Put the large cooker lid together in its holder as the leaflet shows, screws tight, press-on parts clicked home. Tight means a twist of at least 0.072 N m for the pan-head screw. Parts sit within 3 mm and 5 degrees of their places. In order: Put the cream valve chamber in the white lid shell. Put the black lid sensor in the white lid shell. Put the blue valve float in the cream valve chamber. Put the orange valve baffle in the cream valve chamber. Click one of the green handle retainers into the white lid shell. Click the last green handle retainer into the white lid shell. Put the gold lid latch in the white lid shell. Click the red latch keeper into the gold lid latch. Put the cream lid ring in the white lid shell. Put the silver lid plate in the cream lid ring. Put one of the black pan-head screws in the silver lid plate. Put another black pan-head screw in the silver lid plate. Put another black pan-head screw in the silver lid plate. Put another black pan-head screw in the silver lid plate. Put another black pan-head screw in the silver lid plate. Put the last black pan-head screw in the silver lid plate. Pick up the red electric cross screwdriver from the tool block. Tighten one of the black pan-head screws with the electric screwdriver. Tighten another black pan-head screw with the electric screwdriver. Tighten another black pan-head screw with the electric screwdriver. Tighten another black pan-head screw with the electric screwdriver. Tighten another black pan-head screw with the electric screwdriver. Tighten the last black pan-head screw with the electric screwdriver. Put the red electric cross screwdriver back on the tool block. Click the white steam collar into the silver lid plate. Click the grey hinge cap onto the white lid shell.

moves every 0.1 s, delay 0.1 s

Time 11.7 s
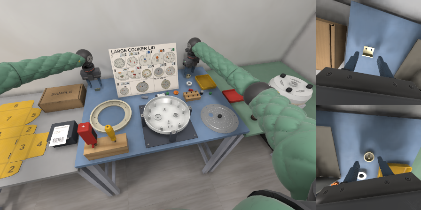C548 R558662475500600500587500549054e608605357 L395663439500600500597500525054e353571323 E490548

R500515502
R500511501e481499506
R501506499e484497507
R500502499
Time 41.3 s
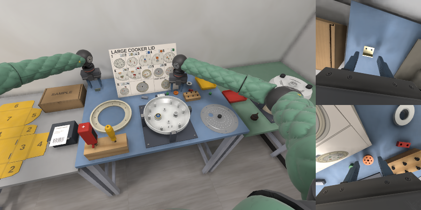C548 R532667432500600500600500498054e627603348 L395664439500600500597500525054e353571323 E490548

R499509498
R499506499
R499503498
R500501498500499500500
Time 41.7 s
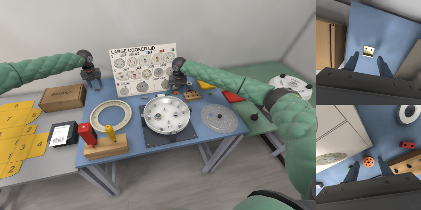C548 R531671432500600500600500498054e627605348 L395664439500600500597500525054e353571323 E490548

R500500499
R500499499500500500500
hold
R500498499500500500460
R500499499500500500460
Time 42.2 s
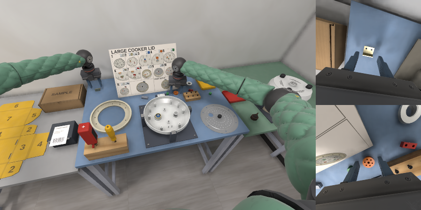C548 R531671432500600500600500499054e627605348 L395664439500600500597500525054e353571323 E490548

R500499499500500500460
R500498499500500500460
R500498499500500500490
R500498499500500500490
R500499499500500500490
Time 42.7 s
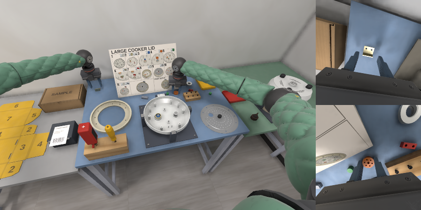C548 R532671432500600500600500499032e627605348 L395664439500600500597500525054e353571323 E490548

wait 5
R500492499
R499484498
R496469491500502500500
R491457482500504500500e500488506
